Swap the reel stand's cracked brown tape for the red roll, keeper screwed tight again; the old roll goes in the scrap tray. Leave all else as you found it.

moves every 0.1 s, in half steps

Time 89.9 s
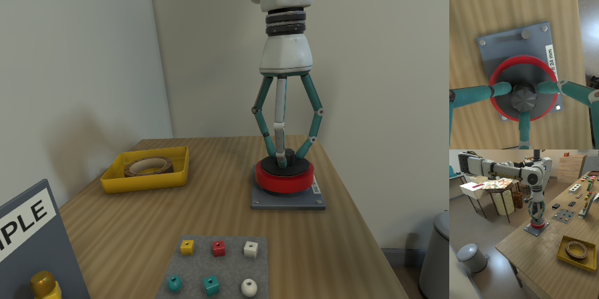C522 R523549362500600500572500431041t500473699i523514699m477514699e603459398

R500498497502342501500
R501498496501342498500
R500498497501342498500e502518504
R500498497500342500500
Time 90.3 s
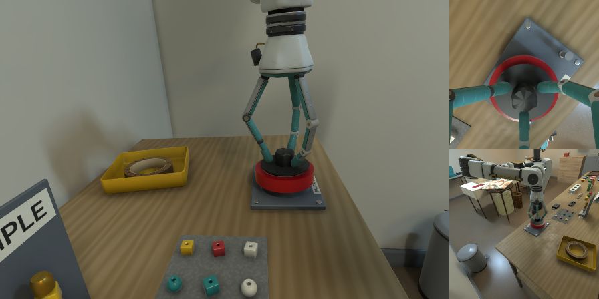C522 R523549362500600500600500506041t500473699i523514699m477514699e603462398

R500498497500342500500
R500498497500342500500e506520505
R501498498500344500500
R500496497500344500500
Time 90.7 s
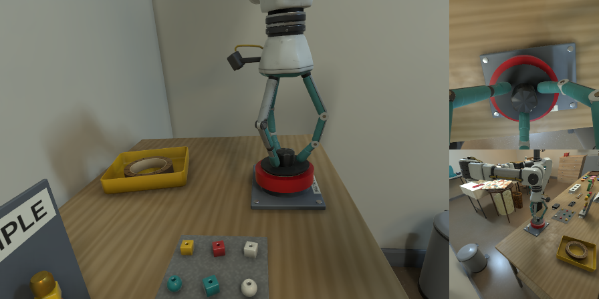C522 R523549362500600500563500577041t500473699i523514699m477514699e603464399

R501498496500344500500e505518504
R500498497500342500500
R500498497500342500500
R500498497500342500500e509516505
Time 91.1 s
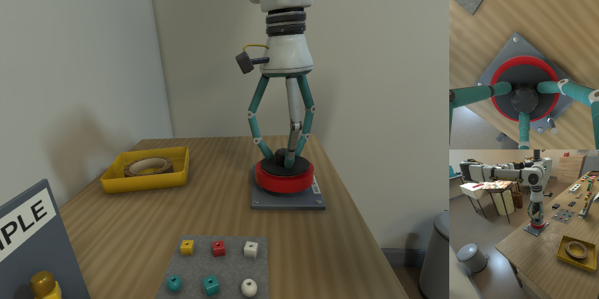C522 R523549362500600500486500599041t500473699i523514699m477514699e603467400

R500498497502342501500
R500498497502342501500
R500498497500342500500e507514503
R500498497501344498500
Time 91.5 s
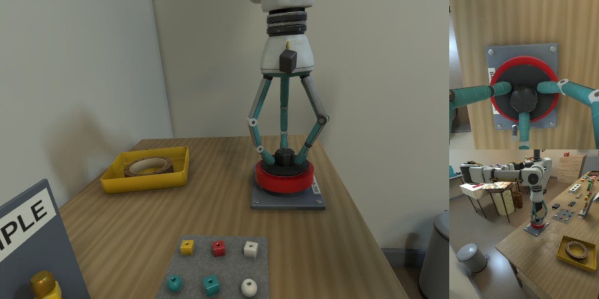C522 R523549362499600500418499557041t500473699i523514699m477514699e603469400

R500498497501350498500
R500498497501388498500
hold
R501498498500470500500
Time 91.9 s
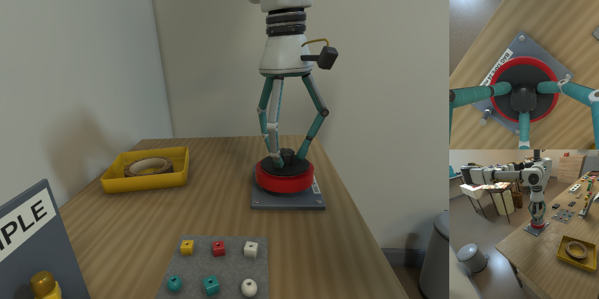C522 R523549362500600500400500495041t500473699i523514699m477514699e603471400

R500498497
hold
hold
hold
R500496497500502500500t500503500i498498500m502499500
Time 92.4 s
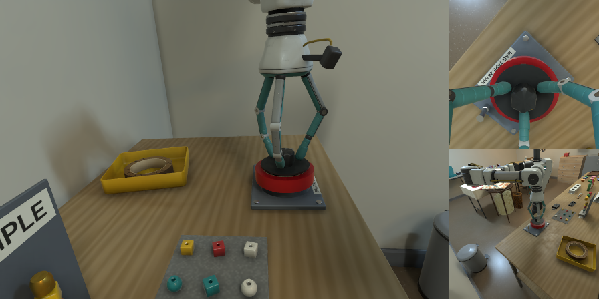C522 R523549362500600500400500490041t500473699i523514699m477514699e603471400

Rt500505500i496497500m504498500
R500498497500504500500t500505500
R500498497t500505500i496498500m503498500
R500498497500504500500t500499500i496498500m503497500
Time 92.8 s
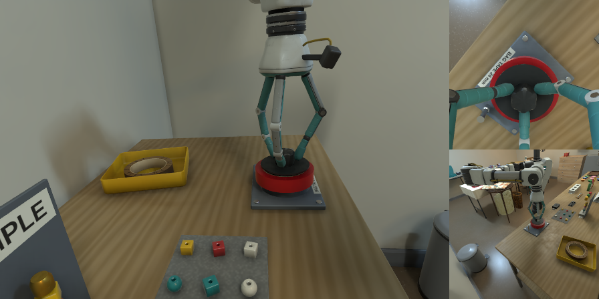C522 R523549362500600500400500492032t500478700i519511700m480512699e603471400

R500498497500510500500t500503499i497498499m502498499
R500498497500548500500t500509497i490494497m509494497e504492498
R500498497500592500500t500515495i483491494m516491494
R500498497502628501500t500516495i481490493m518488493
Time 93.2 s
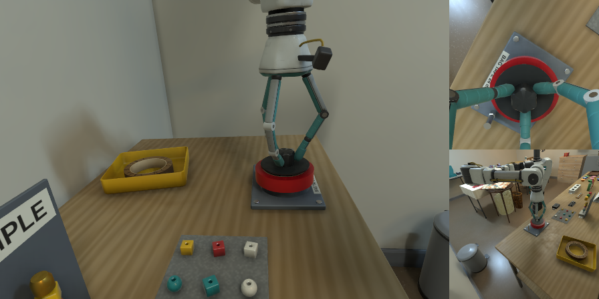C522 R523549362500600500402500519030t500479699i519509699m482513699e603470400

R500498497500646500500t500511497i486494495m511490496e503488497
R500498497500652500500
R500498497500656500500i486495495
R500498497500658500500i486495496e503488497
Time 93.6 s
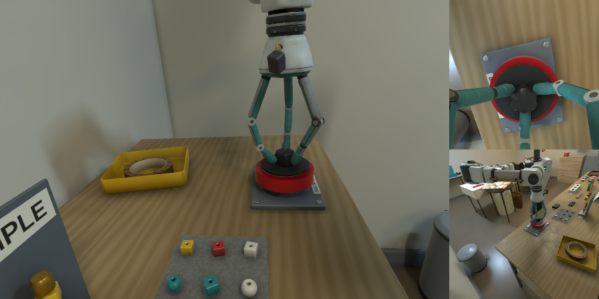C522 R523549362500600500444500583030t500479699i518510699m482512699e603468400

R500498497500658500500
R500498497500658500500
R500498497500656500500t500510498i486495496m511489496e507486498
R500498497500656500500
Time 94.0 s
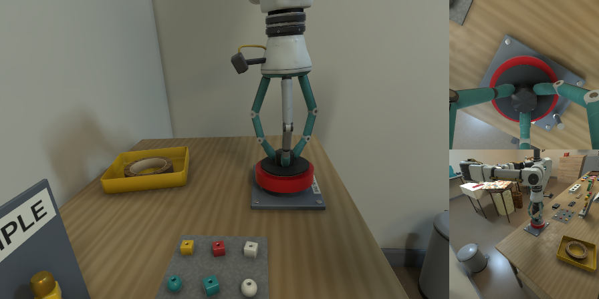C522 R523549362500600500523500597030t500479699i518510699m482512699e603466400

R501498496500658500500
R501498496500658500500e505484497
R501498496500658500500
R501498496500656500500
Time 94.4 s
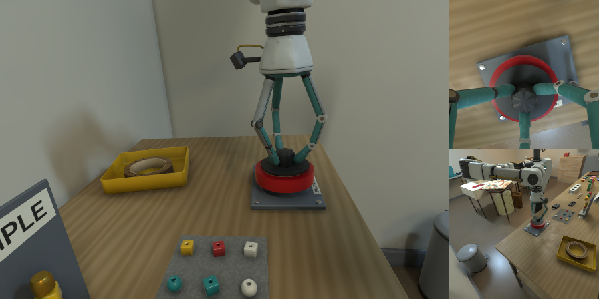C522 R523549362500600500582500557030t500479699i518510699m482512699e603464399

R501498496500656500500t500511497i484493495m513487495
R500498497500658500500t500513496i481492494m514486494
R500498497500658500500t500515495i480491492m516485493
R500498497500658500500i480491493e503474493
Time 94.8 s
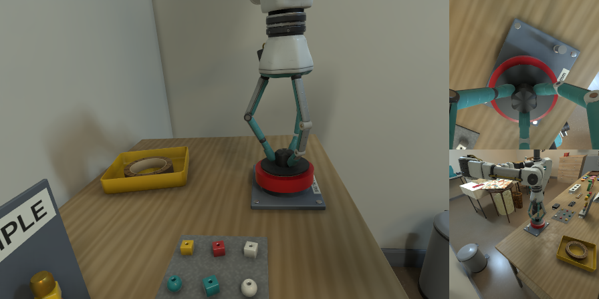C522 R523549362500600500598500479029t500479699i518510699m481511699e603462399

R501498496500658500500t500514496m517486493
R499498494500658500500
R499498494500658500500
R498498496500656500500e502480494
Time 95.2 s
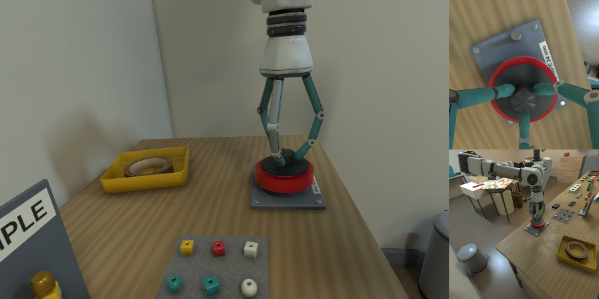C522 R523549362500600500551500414029t500479699i518510699m482511699e603458397

R500498497500656500500
R500498497500656500500
R500498497500658500500e503478493
R500498497500658500500
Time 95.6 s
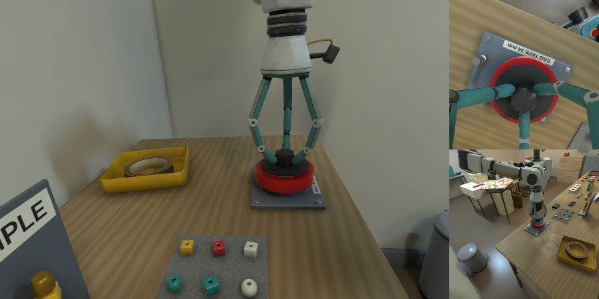C522 R523549362500600500462500408029t500479699i518510699m481511699e602455396

R498498496500650500500
R500498497500612500500
hold
R500498497500530500500
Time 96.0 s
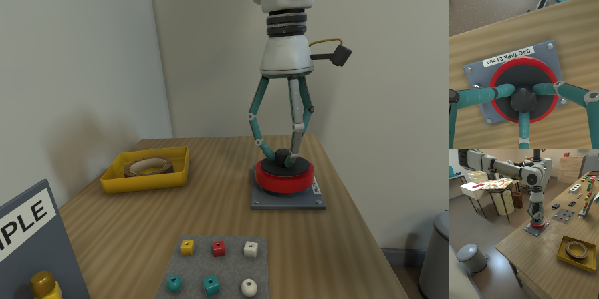C522 R523549362500600500418500443029t500479699i518510699m481511699e602452395

hold
hold
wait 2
Rt500511497i485493495m513490495
R500498497500492500500t500504499i495498499m504497499
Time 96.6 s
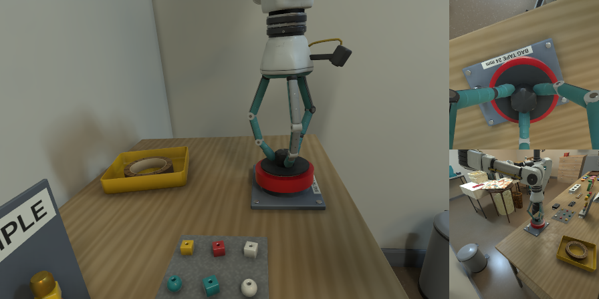C522 R523549362500600500417500445030t500479699i518510699m481511699e602452395

R500498497500452500500t500499500i501500500m499500500e506506502
R498498499500408500500t500499500i501501500m499500500
R498498499500372500500t500499500i501501500m499501500
R500498497500354500500t500498500i502501500m498502500
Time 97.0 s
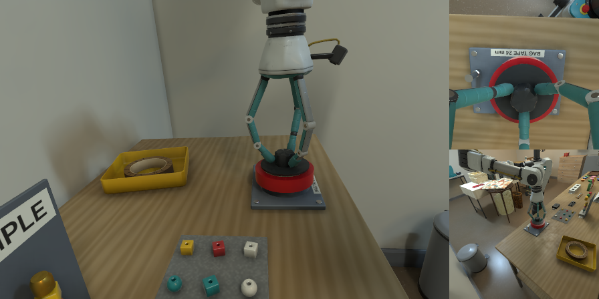C522 R523549362500600500449500414034t500477699i520512699m480512699e602453396

R500496497500346500500t500497500i503501500e505528509
R500498497500344500500i502501500
R500498497502342501500i502501500
R500498497502342501500t500499500m499500500e505524507
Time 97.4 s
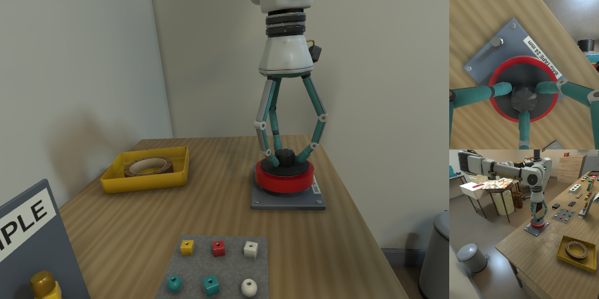C522 R523549362500600500528500404039t500474699i523513699m478513699e603457397

R500498497502342501500
R500498497501344498500
R500498497501344498500e502522507
R500498497500342500500
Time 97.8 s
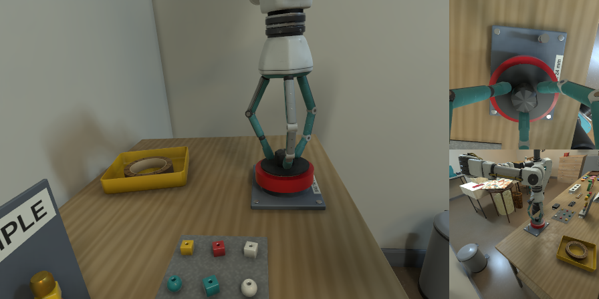C522 R523549362500600500590500456040t500473699i523513699m477513699e602460398

R501498498500342500500e508516506
R501498496500342500500
R500498497502342501500
R500498497500342500500e506518505
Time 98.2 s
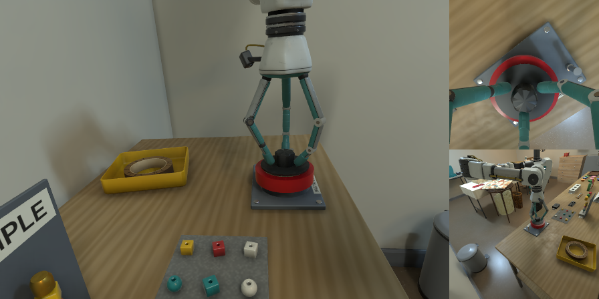C522 R523549362500600500593500536040t500473699i523513699m477513699e603463399

R500498497500342500500
R500498497500344500500
R500498497500344500500e505518504
R500498497500342500500
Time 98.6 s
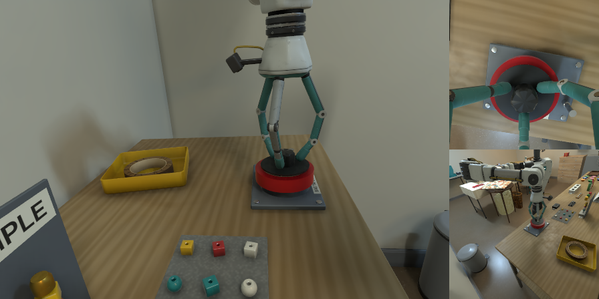C522 R523549362500600500537500593040t500473699i523513699m477513699e603466399

R500498497500342500500
R500498497500342500500e505518504
R500498497500342500500
R500496497502342501500
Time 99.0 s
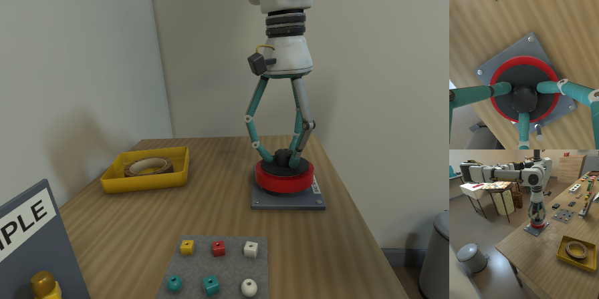C522 R523549362500600500456500590040t500473699i523513699m477513699e603468400

R500496497502342501500e506514502
R501498498500342500500
R500498497501344498500
R500498497501350498500e503512503
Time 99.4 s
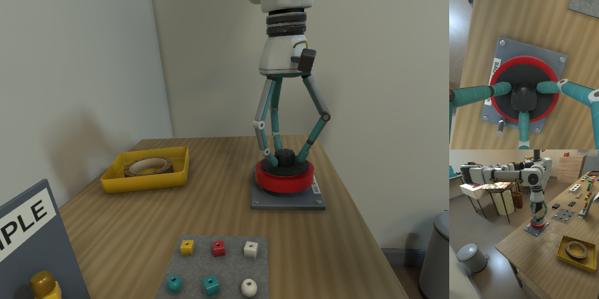C522 R523549362500600500404500529040t500473699i523513699m477513699e603470400

R500498497500388500500
R500498497
R500498497500470500500
hold
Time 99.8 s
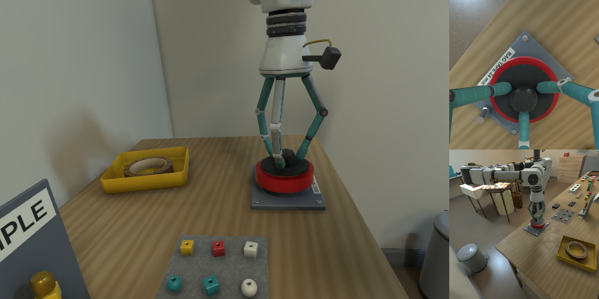C522 R523549362500600500400500491040t500473699i523513699m477513699e603471400

R500498497
hold
Rt500502500i498499500m502499500
R500498497500502500500t500504500i496498500m504498500
Rt500504500i496497500
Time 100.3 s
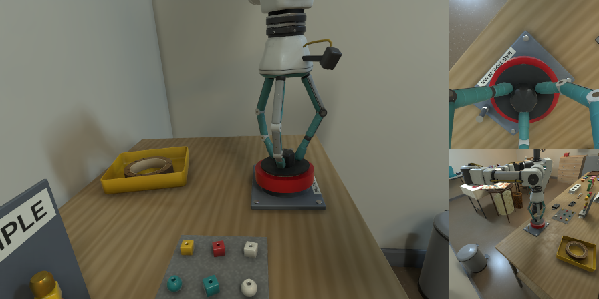C522 R523549362500600500401500490035t500476699i520512699m480512699e603471400

R500498497500504500500t500504500i496497500m504498500
Rt500499500i496497500m504498500
Rt500503499i495498499m504498499
R500498497500510500500t500509497i489494496m511494496
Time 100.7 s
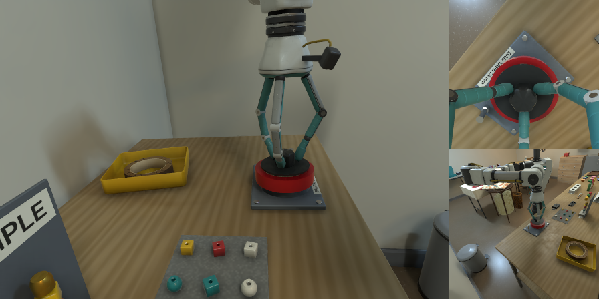C522 R523549362500600500400500491032t500477699i519511700m481511700e603471400

R501498498500548500500t500515495i482490493m517490493
R500498497500592500500t500515496i481489493m518489493e506494499
R500496497502628501500
R501496496502646501500i480491493m516488494
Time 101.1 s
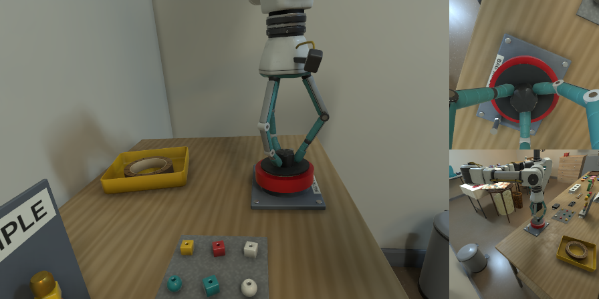C522 R523549362500600500407500536029t500479699i519509699m483512699e603470400

R501496496500654500500m516487494e503488497
R500498497500656500500
R500496497500658500500
R500498497500658500500e503486497
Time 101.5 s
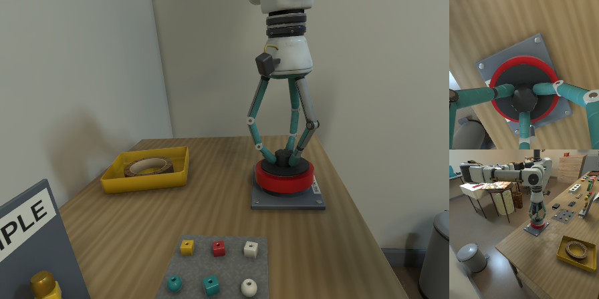C522 R523549362500600500462500593029t500479699i518510699m482511699e603468400

R500498497500658500500
R500498497500658500500
R500496497500658500500e503488497
R500498497502656501500
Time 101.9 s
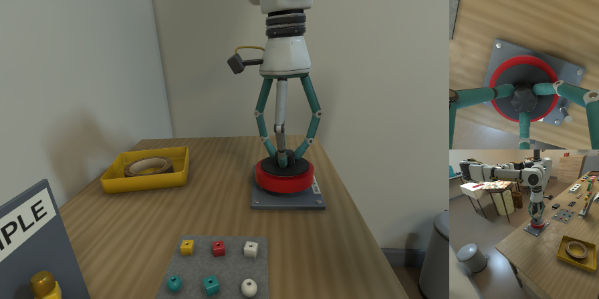C522 R523549362500600500543500590029t500479699i518510699m482511699e603466399

R500496497502656501500e504480495
R500498497502656501500i480492492m516487493
R500498497500658500500
R498498496500658500500e504484498
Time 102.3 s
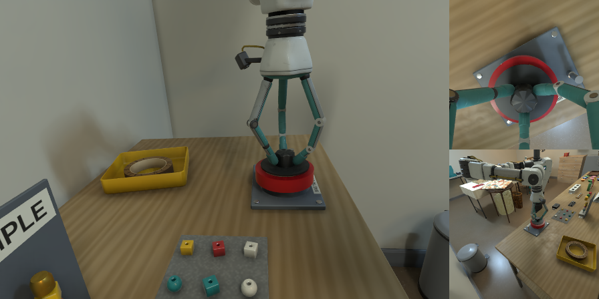C522 R523549362500600500595500530029t500479699i518510699m482511699e603463399

R500496497500658500500
R500496497500658500500
R500496497500658500500e502484494
R500496497500658500500
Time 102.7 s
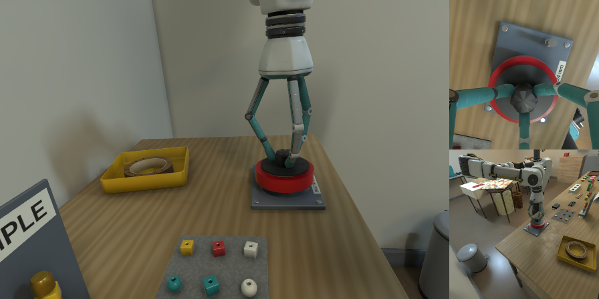C522 R523549362500600500587500450029t500479699i518511699m482511699e602461398

R500496497500658500500
R500498497500658500500e505480494
R500498497502658501500
R500496497502658501500
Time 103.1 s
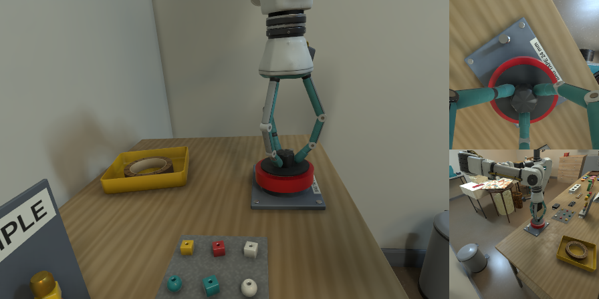C522 R523549362500600500522500403029t500479699i518511699m482511699e602458397

R498496496500656500500
R500498497500656500500e501480493
R500498497500658500500
R500496497500650500500
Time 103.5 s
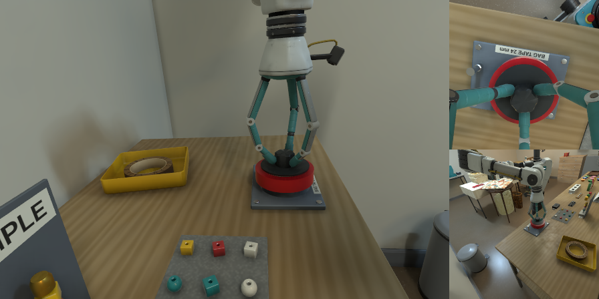C522 R523549362500600500444500417029t500479699i518511699m482511699e602454396

R500496497500612500500
hold
R500496497500530500500
hold
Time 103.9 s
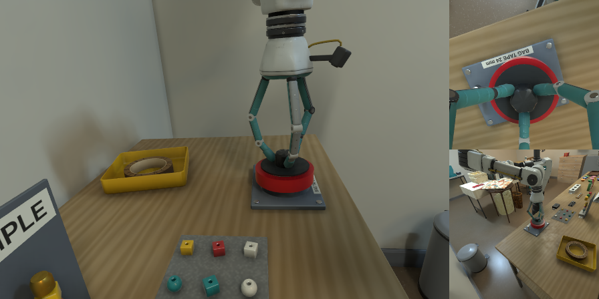C522 R523549362500600500417500444029t500479699i518510699m482511699e602452395

hold
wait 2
Rt500510497i485493495m513490495
R500496497500492500500t500503499i495498499m504497499e504496498
R500496497500452500500t500499500i501500500m499500500
